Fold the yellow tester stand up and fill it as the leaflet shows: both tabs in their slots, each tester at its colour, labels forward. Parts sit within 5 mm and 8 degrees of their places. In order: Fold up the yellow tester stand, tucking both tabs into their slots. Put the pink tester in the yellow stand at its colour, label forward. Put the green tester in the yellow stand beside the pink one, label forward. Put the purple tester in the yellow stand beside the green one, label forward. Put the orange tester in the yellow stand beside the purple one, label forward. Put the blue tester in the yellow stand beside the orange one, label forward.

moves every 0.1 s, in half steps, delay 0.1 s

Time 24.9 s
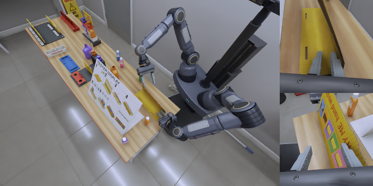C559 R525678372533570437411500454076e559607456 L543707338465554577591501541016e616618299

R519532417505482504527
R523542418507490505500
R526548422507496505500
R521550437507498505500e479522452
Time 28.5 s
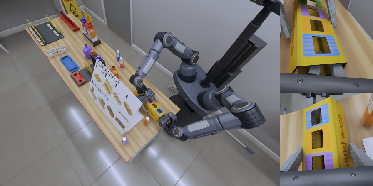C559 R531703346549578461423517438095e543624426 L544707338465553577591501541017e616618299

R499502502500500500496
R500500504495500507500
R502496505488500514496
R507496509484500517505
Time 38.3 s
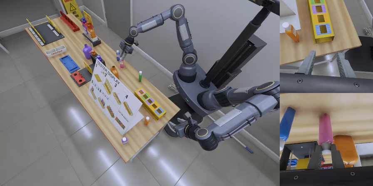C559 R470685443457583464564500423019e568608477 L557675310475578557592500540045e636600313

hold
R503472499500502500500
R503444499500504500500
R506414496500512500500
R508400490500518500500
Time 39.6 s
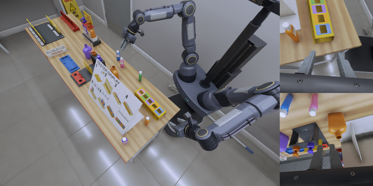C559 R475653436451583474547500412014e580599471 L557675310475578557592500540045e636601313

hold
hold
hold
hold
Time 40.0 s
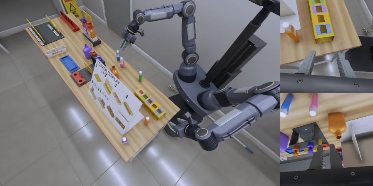C559 R475653436451583474547500412014e580599471 L557675310475578557592500540045e636601313

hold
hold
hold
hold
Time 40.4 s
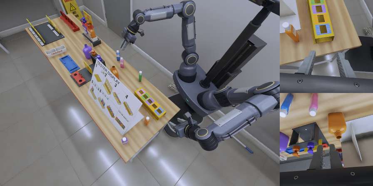C559 R475653436451583474547500412014e580599471 L557675310474578557592500540045e636601313

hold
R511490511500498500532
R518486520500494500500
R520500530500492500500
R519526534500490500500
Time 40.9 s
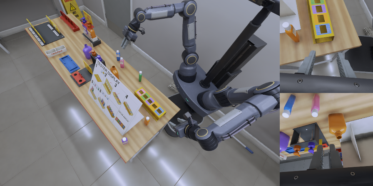C559 R477652439452583472550500413015e582598472 L557674310474578557592500540045e636600313

R518548540500490500500
R519562544500488500500
R519572544500486500500
R517576544500484500500
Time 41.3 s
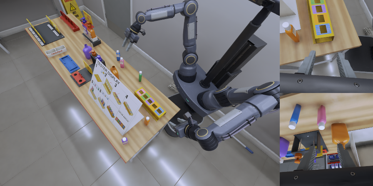C559 R480662447454583469556500417046e584598473 L557675310474578557592500540045e636601313

R510572532499486502500
R507562520499490502500
R505538509500494500500
hold
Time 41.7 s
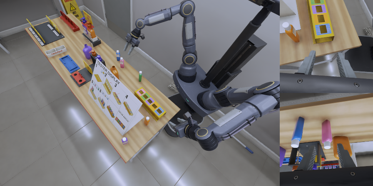C559 R482677453456583464563500423046e581600476 L557675310475578557592500540045e636601313

R502498501
R502498501
R499500497
R486512486
R470522473500500500491
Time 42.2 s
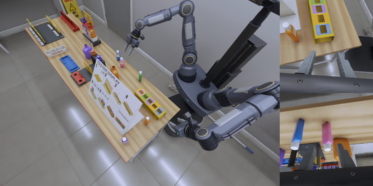C559 R481678452457583464563500423046e579601476 L557675310474578557592500540045e636601313

R459530464
R457530463
R468522474
R479514483
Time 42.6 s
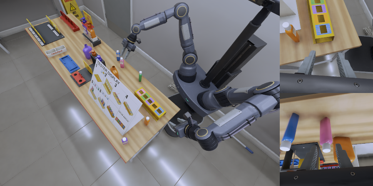C559 R473684445457583464563500423037e570606475 L557675310474578557592500540045e636601313

R492504493
hold
hold
R502498501500500500477
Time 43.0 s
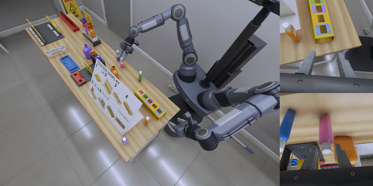C559 R471685443457583465563500423037e568606475 L557675310474578557592500540045e636600313

hold
hold
hold
hold
hold
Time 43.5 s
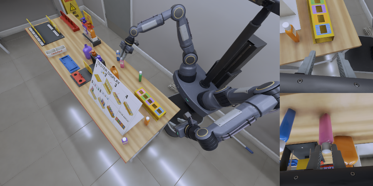C559 R471685444457583465563500423019e568606475 L557675310474578557592500540045e636600313

hold
R503498499500500500494
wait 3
R502472501500502500500
R503444499500504500500
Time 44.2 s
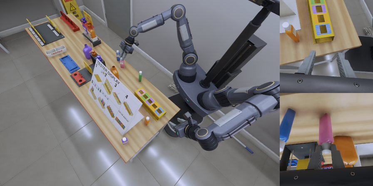C559 R471684443457583465563500422019e569606475 L557675310475578557592500540045e636601313

R504414495502510501500
R508400490500516500500
R512394481499520502500
R518396471499522502500
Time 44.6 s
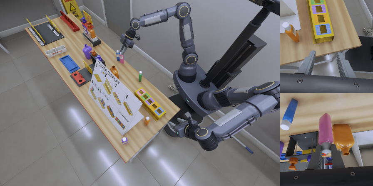C559 R472665441453583469555500416019e576601471 L557675310475578557592500540045e636600313

R529404451500522500500
R539416432500522500500
R548440414500524500500
R555466402500524500500
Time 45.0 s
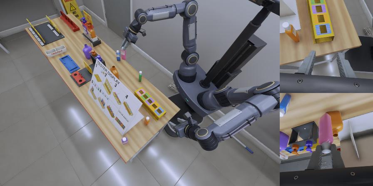C559 R478649431449583477542501409019e582597469 L557675310475578557592500540045e636600313

R562492391500526500500
R562510391498526499500
R561524393498524499500
R561532393498524499500
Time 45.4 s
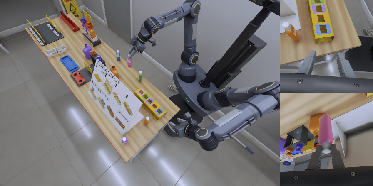C559 R492649405445583488523501403019e584595463 L557675310475578557592500540045e636601313

R558536401498524499500
R557536404498524499500
R552540409500522500500
R549544417500520500500e464510435
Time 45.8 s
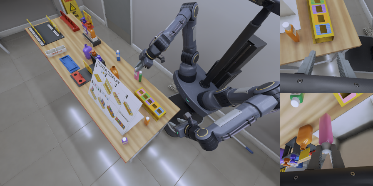C559 R503655387444583496508501400019e580595456 L557675310475578557592500540045e636601313

R542548429498520499500
R533550446498518499500
R518546471498512499500
R508540490500506500500
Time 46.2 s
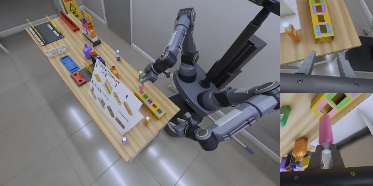C559 R510666373444583503495501400019e573597443 L557675310474578557592500540045e636601313

R504524502
hold
hold
hold
hold
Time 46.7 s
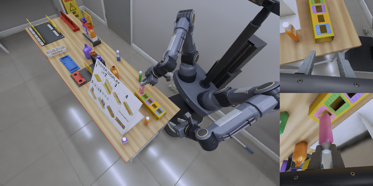C559 R511670373444583504494501400019e572598440 L557675310474578557592500540045e636601313

hold
R501498503499502502500
hold
R501500503500500500500
hold
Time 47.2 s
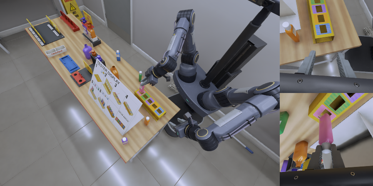C559 R511670373444583504493500400019e572598440 L557675310474578557592500540045e636601313

hold
hold
R502502501
R503506499501500503500
R503510499
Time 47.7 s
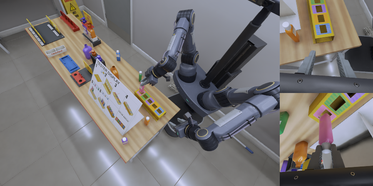C559 R511671373444583504493500400019e572598439 L557675310474578557592500540045e636601313

R504516502
R501524503
R501530503
R501534503
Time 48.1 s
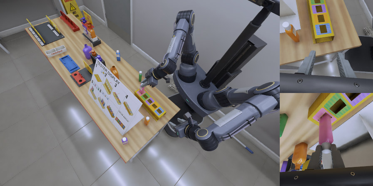C559 R511675373443582505493501400019e571599438 L557675310474578557592500540045e636601313

R501538503
R501534503
R501524503
R504514502
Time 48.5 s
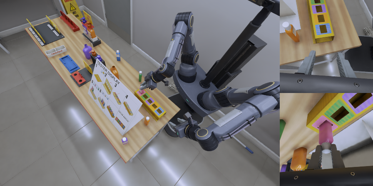C559 R511682373443582505493501400019e570600436 L557675310474578557592500540045e636601313

R502508501
hold
hold
hold
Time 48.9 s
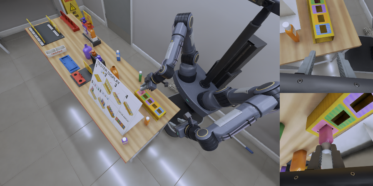C559 R511684373443582505493501400019e569600435 L557675310474578557592500540045e636601313

R501498503500500500513
hold
hold
hold
hold
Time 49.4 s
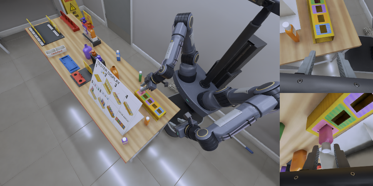C559 R511684373444582505493501400032e569600435 L557675310474578557592500540045e636601313

hold
R504490506504494495514 L493490497498494499500
R508474512509484489500 L477476486495480496500
R510462523516472483500 L453472477492468493500
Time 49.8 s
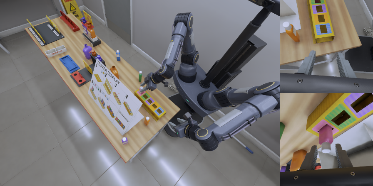C559 R511683373445584505496503400046e569600437 L556673309473578556590500543045e636600313

R509460536519464480500 L428478470491456490500
R504464547518460477500 L408490471490450492500
R500466554518458477500 L394496467492444494500
R499468556516458476500 L392500469493440495500
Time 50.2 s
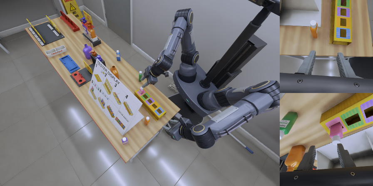C559 R512675381457590503523514404046e571598447 L540670303463583541572498569045e627602315

R497470555516456476500 L388502467494438498500
R496472557514456477500 L389504470496440500500
R497474559512454477500 L389506470496438505500
R495478565510452476500 L390510468497438507500
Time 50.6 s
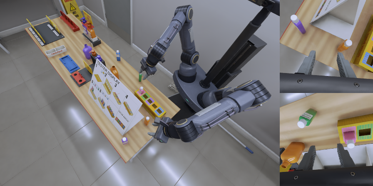C559 R511669393472596502554517418046e573598456 L517671296452585519536499593045e613606319

R497486566510452476500 L392510469498440510500
R496500561507452477500 L402516471498444510500
R498520551505452478500 L419522476500452511500
R501536539504456480500 L445520482500466511500
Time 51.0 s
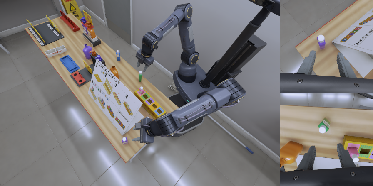C559 R510668405488599500581510442046e572599460 L495674290443582497495501600045e597614325

R504544521501460481500 L474512489500482506500
R505536509501470487500
hold
R502502501
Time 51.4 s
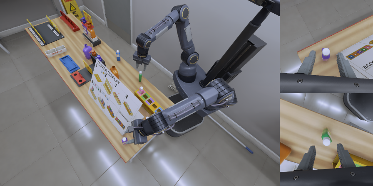C559 R510675409499600500593500463046e568602461 L490676288441580490484500599045e594616327

R502498501500500500500 L504498502
hold
hold
R503516499e488506504
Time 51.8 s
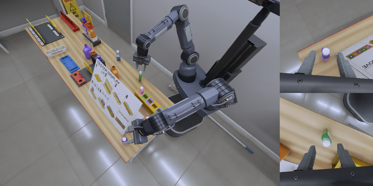C559 R510676410500600500594500465046e568602461 L490676288441580490484500599045e595616327

R503532499500500500491
R501544498
R501542498
R503532499
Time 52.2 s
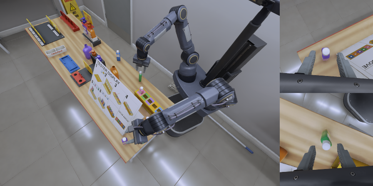C559 R510683409500600500594500465042e565603461 L490676288441580490484500599045e595615327

R502518501
R502508501
hold
hold
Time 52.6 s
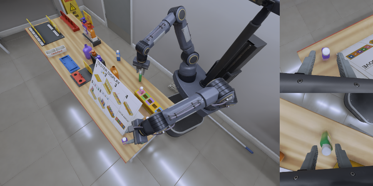C559 R510687409500600500594500465037e564604461 L490676288441580490484500599045e595615327

R502498501500500500477
hold
hold
hold
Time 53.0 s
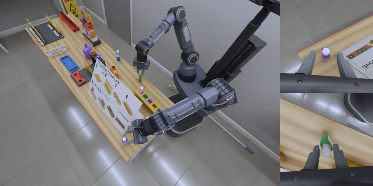C559 R510687409500600500594500465021e564604461 L490676288441580490484500599045e595615327

hold
hold
R503498499500500500494
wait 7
R504476500500504500500
R503456497500512500500
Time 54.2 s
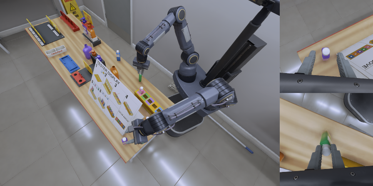C559 R510687409500600500593500464019e565603461 L490676288441580490484500599045e595615327

R506450492499526502500
R505456487500538500500
R508456480500550500500
R512456470500558500500
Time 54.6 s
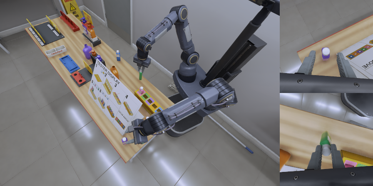C559 R511677407500600500584500446019e567602459 L490676288441580490484500599045e595615327

R519462465500562500500
R523468460500560500500
R526472459500560500500
R528476458500560500500
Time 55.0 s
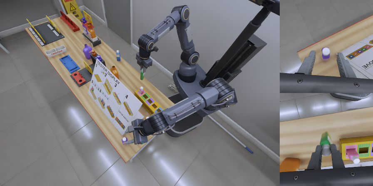C559 R514670400500600500557500418019e568600456 L490676288441580490484500599045e595615327

R529480456500562500500
R530484454500562500500
R530486454500562500500
R530488454500562500500
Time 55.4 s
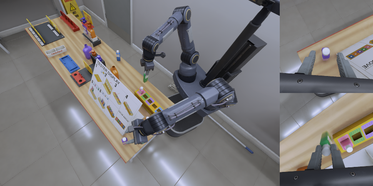C559 R521666390500600500511500401019e570599450 L490676288441580490484500599045e595615327

R528490453500560500500
R527490450500562500500
R522492451497562501500
R517494449497562501500
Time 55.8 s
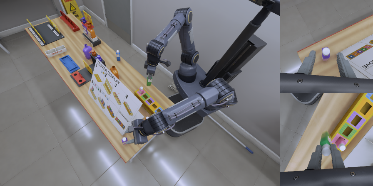C559 R526664380500600501468501405019e570599443 L490676288441580490484500599045e595615327

R507494447500562500500 L502498501
R495498448500560500500e481516451
R482502454500562500500
R470508462500562500500
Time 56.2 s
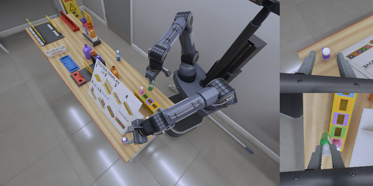C559 R526663369500600500430500428019e568601434 L490676288441580490484500599045e595616327

R469518474500558500500
R474528485499552502500
R483532493499540502500
R494530498499528502500
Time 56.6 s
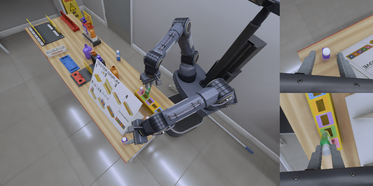C559 R521667364500600501409501458019e565603428 L490676287441580490484500599045e595616327

R502520501500514500500
hold
hold
hold
